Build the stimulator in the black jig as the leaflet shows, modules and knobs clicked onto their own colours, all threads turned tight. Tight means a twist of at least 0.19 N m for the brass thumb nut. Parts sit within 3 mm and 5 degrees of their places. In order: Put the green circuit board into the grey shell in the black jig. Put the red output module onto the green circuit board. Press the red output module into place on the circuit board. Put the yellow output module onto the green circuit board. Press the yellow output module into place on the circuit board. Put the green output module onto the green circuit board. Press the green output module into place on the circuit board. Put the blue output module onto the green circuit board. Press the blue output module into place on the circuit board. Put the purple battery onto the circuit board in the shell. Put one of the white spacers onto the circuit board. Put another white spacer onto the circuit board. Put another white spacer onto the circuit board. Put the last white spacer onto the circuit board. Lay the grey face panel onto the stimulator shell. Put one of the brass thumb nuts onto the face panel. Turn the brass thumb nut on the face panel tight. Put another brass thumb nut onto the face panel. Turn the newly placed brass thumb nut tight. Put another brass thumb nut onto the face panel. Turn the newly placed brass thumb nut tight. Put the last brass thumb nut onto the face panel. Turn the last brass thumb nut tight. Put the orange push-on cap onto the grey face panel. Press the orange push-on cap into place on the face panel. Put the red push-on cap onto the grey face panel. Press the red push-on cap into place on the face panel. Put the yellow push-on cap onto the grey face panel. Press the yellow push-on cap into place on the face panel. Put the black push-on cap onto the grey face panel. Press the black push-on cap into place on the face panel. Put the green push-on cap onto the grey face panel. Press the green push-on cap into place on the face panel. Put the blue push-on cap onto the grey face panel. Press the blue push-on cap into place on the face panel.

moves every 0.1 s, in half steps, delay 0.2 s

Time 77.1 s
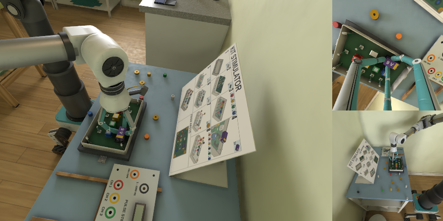C552 R472628328500600500483500401022t500487699i516509700m482510700e388537296

Rt500498500i502501500m499501500
Rt500497500i503502500m499501500
Rt500493500i506503500m497502499
Rt500493500i507503500m497502499
Ri507503500m498501499
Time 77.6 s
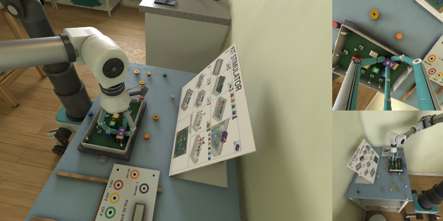C552 R472628328500600500483500401028t500483699i516510699m478512700e388537296

Rt500498500m501500500
Ri507503501m503499500
Ri507503501
Rt500499501i508503502
hold
Ri508503502
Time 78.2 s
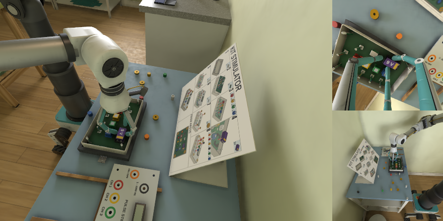C552 R472628328500600500483500401035t500476700i519512699m479512699e388537296

Ri509503502
R500498500
hold
Ri509503502
R500486504500492500500t500506499i500499501m503498500
R499464507500476500500t500506500i498498501
R496448527500450500500t500506499i497497500m504498500
R486442555500424500500t500503500i495497500m503498500
R479452581500404500500i496498500m503498500
R476470596500392500500t500502500i497499499e520496503
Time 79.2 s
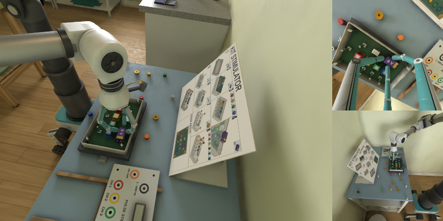C552 R472623330501600500500500400026t500482699i518510700m483510699e388535295

R476486601501388502500t500507498i492496497m507496498e527502508
R476494601501386502500t500501500i499499500m500500501
R477496598500386500500t500498501i501500501m500500501
R476498596500384500500
R477498598500386500500
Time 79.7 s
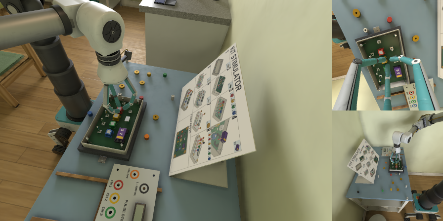C552 R468618349500600501570500428015t500487699i512507698m487508699e394536297

R476500601500386500500
R477510598500394500500
R478524591500404500500e539520527
R482536568500422500500
R489542544500440500500
